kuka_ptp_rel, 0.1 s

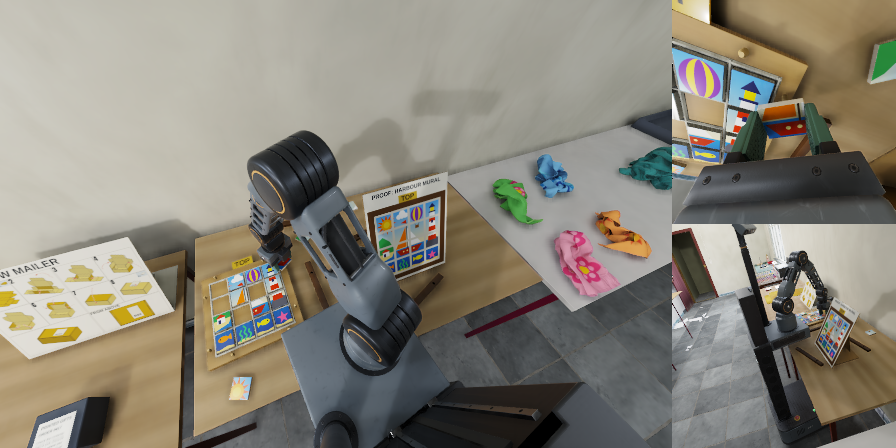R joints -19 32 122 -1 26 -6, 418 120 68, 1 -1 -100, 44 -90 1, 48. Torso joints 584. Base. Camera 5 130 753, 53 -29 -80, -48 -88 0

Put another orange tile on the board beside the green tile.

PTP_REL {A1 -4.69, A2 0.13, A3 0.02, A4 0.51, A5 -0.07, A6 9.08}
GRIP(43.5)
